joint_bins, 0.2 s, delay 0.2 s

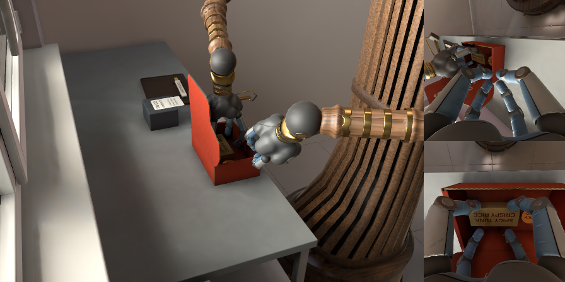R joints 29 63 -108 98 60 -78 31, 578 -19 852, 0 0 -100, 71 71 0, 85, tips 0 -52 178, 52 -1 178, -1 52 178, -52 0 178. L joints 80 61 -106 108 95 -64 -22, 550 229 962, 0 -67 -74, -71 53 -47, 18, tips 0 19 179, 19 0 179, 0 -19 179, -19 0 179. Torso joints 480. Base. Camera 1021 1135 1675, -28 -78 -56, -94 33 0

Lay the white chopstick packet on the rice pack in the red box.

143 137 127 147 133 124 129 116 128 127 128 129 128 128 128 129 128 128 128 128 128 128 128 128 128 128 128 24 128 128 128 128 128 128 128 128 128 128 128 128 127 128 128 128
